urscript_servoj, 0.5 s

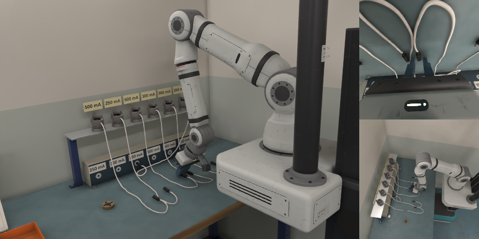R joints -10 57 136 8 -48 3, 496 57 18, 58 0 -81, -1 100 0, 21. Torso joints 591. Camera -422 754 545, 77 -59 -26, -62 -78 -6
servoj([-0.1805, 0.9905, 2.3724, 0.1362, -0.8424, 0.0473])
rq_move(207)
set_torso([0.591])

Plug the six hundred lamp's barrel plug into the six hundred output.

servoj([-0.1914, 1.0042, 2.4188, 0.1376, -0.9002, 0.0623])
rq_move(206)
